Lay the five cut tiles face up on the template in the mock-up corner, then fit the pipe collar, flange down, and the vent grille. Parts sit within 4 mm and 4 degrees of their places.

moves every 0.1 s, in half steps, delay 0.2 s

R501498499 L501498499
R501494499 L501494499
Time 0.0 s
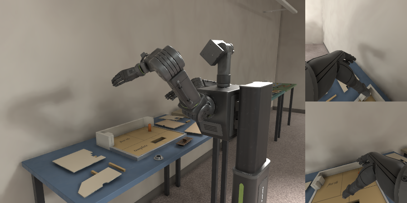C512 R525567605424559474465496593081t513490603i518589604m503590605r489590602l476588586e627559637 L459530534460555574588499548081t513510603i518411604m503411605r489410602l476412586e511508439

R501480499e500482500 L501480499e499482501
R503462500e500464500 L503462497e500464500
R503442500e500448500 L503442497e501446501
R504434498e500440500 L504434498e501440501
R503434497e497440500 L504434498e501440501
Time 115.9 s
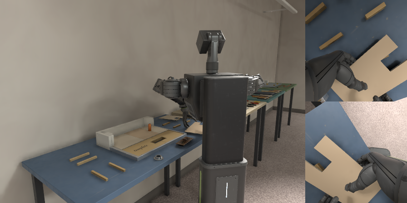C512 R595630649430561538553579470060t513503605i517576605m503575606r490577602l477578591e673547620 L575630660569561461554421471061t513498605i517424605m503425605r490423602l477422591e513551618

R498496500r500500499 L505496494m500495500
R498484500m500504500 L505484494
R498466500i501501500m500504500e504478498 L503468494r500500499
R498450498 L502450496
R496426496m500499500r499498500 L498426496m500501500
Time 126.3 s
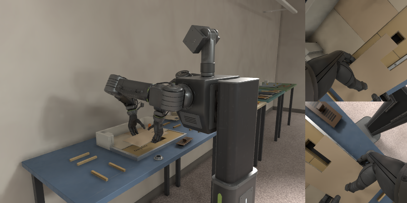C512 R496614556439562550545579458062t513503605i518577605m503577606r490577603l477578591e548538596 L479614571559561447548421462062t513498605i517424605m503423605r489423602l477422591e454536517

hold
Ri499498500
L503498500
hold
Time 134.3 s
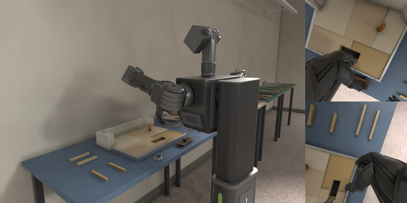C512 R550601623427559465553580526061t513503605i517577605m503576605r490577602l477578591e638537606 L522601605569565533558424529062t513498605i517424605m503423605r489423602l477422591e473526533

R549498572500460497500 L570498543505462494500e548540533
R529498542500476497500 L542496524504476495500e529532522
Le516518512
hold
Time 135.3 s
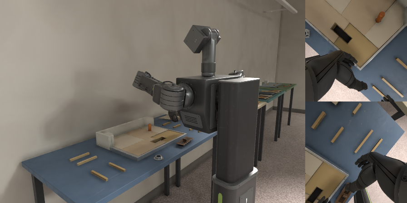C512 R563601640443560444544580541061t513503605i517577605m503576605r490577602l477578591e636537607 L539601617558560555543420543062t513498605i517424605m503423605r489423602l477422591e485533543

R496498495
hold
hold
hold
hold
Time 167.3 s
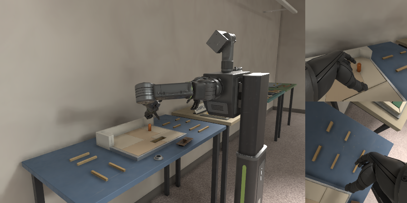C512 R572595671436563456552578536062t513502605i517576606m503576605r489577602l476579590e662536675 L500604618541578547575500434045t513500605i513421605m505464562r492466555l482467550e489545511

hold
hold
hold
hold
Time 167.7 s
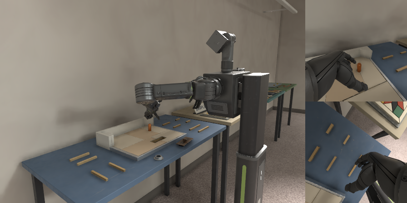C512 R576594674440564452550577540062t513502605i517576606m503576605r489577602l476579590e664537674 L500604618541578547575500434045t513500605i513421605m505464562r492466555l482467550e489545511

R500498497
L501500499
hold
hold
L500500497
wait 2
B498502503
B490507513
B478515527
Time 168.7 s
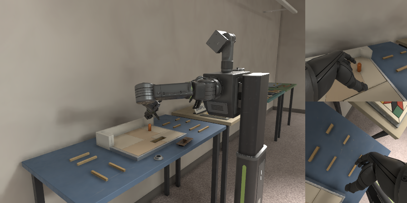C512 R575594674440564452550577540062t513502605i517576606m503576605r489577602l476579590e664537674 L500604617541578547575500434045t513500605i513421605m505464562r492466555l482467550e489545511

B466522542
L502494485 B456528553
B450532560
R502498496 B448533563
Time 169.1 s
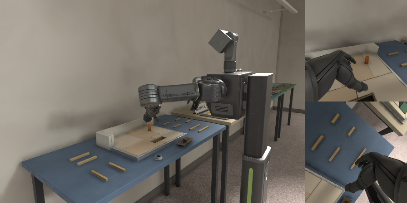C512 R568595659444564447546577544062t513502605i517576606m503576605r489577602l476579590e658537668 L498604596537578550581500441045t513500605i513421605m505464562r492466555l482467550e495545493

B449532561
B454529556
B463524546
B474517533
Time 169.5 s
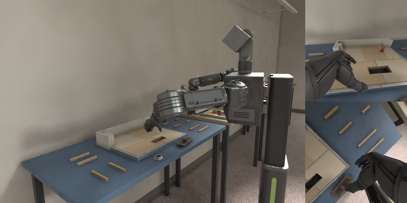C512 R558594624455564438538577552062t513502605i517576606m503576605r489577602l476579590e645537650 L500604549527578556590500456045t513500605i513421605m505464562r492466555l482467550e515545449

B486509517
hold
hold
hold
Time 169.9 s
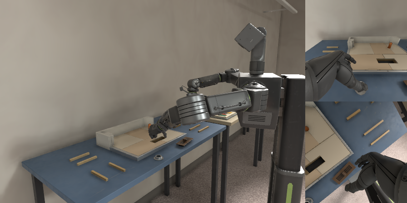C512 R556594608460564435533577555062t513502605i517576606m503576605r489577602l476579590e638537639 L504604529523578559593500464045t513500605i513421605m505464562r492466555l482467550e530545427

hold
hold
hold
hold
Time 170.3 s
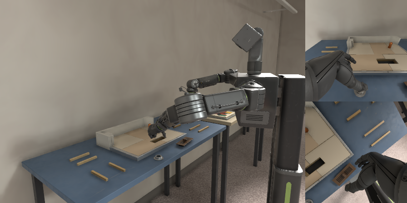C512 R555595610460564434533577554062t513502605i517576606m503576605r489577602l476579590e638537640 L503604531523578558593500463045t513500605i513421605m505464562r492466555l482467550e530545427

hold
hold
hold
hold
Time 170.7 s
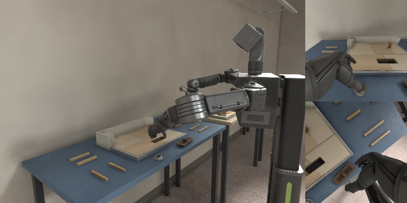C512 R555595609460564434533577554062t513502605i517576606m503576605r489577602l476579590e638537640 L503604530523578558593500463045t513500605i513421605m505464562r492466555l482467550e530545427

L503526497
L500556496
L498590494
L498606494e508588508
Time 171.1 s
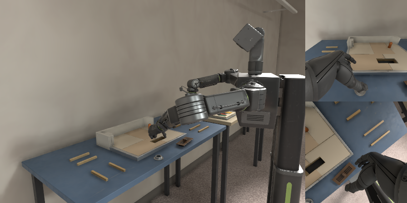C512 R555594609460564434533577555062t513502605i517576606m503576605r489577602l476579590e639537640 L504606530523578558593500463045t513500605i513421605m505464562r492466555l482467550e530545427

L499600494e514590503
L501582493502498499500e516578502
L501550493e513552501
hold
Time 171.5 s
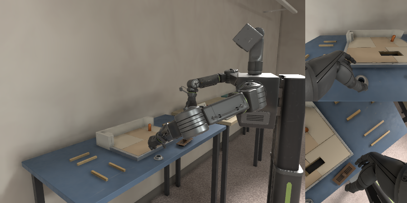C512 R555594609460564434533577554062t513502605i517576606m503576605r489577602l476579590e638537640 L503622530523578558593500463045t513500605i513421605m505464562r492466555l482467550e530557428

hold
hold
L502500499
hold
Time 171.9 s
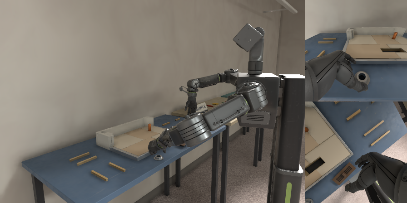C512 R555594609460564434533577554062t513502605i517576606m503576605r489577602l476579590e638537640 L503626529523578559593500464045t513500605i513421605m505464562r492466555l482467550e532563428

L503508503t500496500i500504500
L506522508e503528512
L506534515498500501500i500504500e506542515
L507540517t500497500i500504500e512554517
L508538514t500497500i500504500e513550514
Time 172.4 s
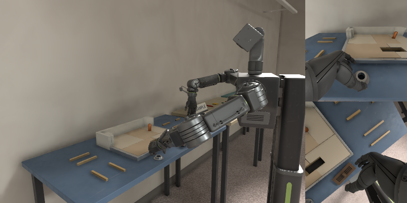C512 R555594609460564434533577554062t513502605i517576606m503576605r489577602l476579590e638537640 L503628530523578559593500464040t513497605i513425605m505464562r492466555l482467550e532565428

L506534508t500497500i500504500e512540512
L503524503t500497500i500504500e509528507
Lt500497500i500504500
Lt500497500i500505500
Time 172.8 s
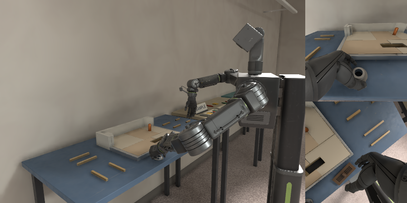C512 R555594609460564434533577554062t513502605i517576606m503576605r489577602l476579590e638537640 L504634532523578558593500464035t513494605i513429605m505464562r492466555l482467550e534572430

Lt500497500i500505500
Lt500497500i500505500
Lt500496500i500505500
Lt500496500i500505500
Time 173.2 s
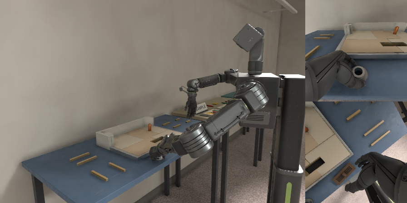C512 R555594609460564434533577554062t513502605i517576606m503576605r489577602l476579590e638537640 L504636532523578558593500464029t512491605i513435606m505464562r492466555l482467550e535574431

Lt500496500i500505500
Lt500495500i500506500
Li500506500
L502494499i500504499
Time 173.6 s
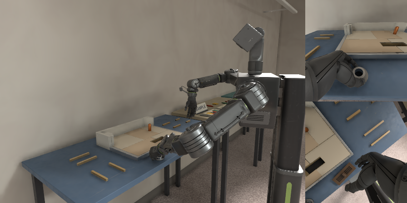C512 R555594609460564434533577554062t513502605i517576606m503576605r489577602l476579590e638537640 L504636532523578558593500464022t513487605i513440606m505464562r492466555l482467550e535574431

L502484499t501492499i501508498m500500498r500500498l500500499
L502468499t501487497i501512496m500500497l501500498
L502452499t501486497r500500497
L502430499t501485497i501514496m500500497l501500498
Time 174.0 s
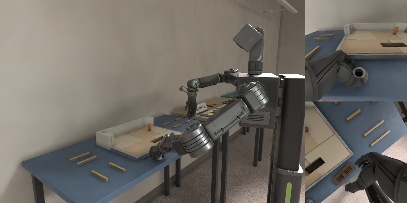C512 R555594609460564434533577554062t513502605i517576606m503576605r489577602l476579590e638537640 L504634532523578558593500464021t513486605i513442605m505464561r492466555l482467550e535574431

L502408499r500500498l500500498
L502392499i502514497m500500497r500500498l500500498
L504386498r500500498l500500498
L504394498
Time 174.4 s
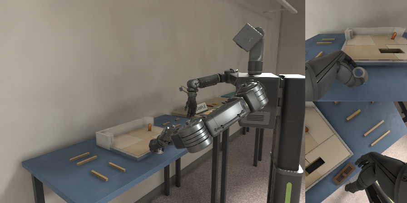C512 R555594609460564434533577554062t513502605i517576606m503576605r489577602l476579590e638537640 L504623533522578558593500464019t513485604i512442605m505464558r492466552l482467547e534569429

L504412498m500500497r500500498l500499498
L502438499
L502464499
Lm500499499r500499498l500499499
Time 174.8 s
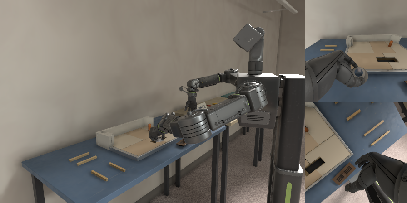C512 R555594609460564434533577554062t513502605i517576606m503576605r489577602l476579590e638537640 L504607532522578558593500464019t512485604i512442605m505464555r492467550l482467545e532560426

hold
hold
hold
B501499496
Lm500499499r499499499l500499499 B505495484
